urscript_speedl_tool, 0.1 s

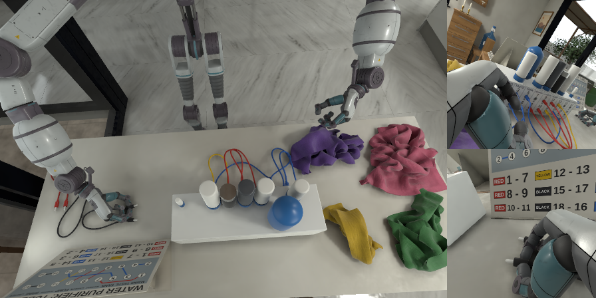R -435 971 203, 69 71 15, 21 0 -98, 0, tips 25 47 132, 28 76 134, 9 54 89. L 320 781 495, -89 43 -14, -6 18 98, 11, tips 24 -36 133, 26 -81 135, 9 -55 93. Base. Camera 970, -5 90 43, 100 5 0

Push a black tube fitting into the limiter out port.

speedl(in_tool([0.000, 0.000, 0.000, 0.00, 0.00, 0.00]), a=5) # right
rq_move(254) # right
set_thumb([0.000, 0.012, -0.006]) # right
set_index([0.000, 0.000, 0.000]) # right
set_middle([0.000, 0.001, -0.011]) # right
speedl(in_tool([0.000, 0.000, 0.000, 0.00, 0.00, 0.00]), a=5) # left
rq_move(231) # left
set_thumb([0.000, 0.000, 0.000]) # left
set_index([0.000, 0.000, 0.000]) # left
set_middle([0.000, 0.000, 0.000]) # left
set_base([0.000, 0.000, 0.00])
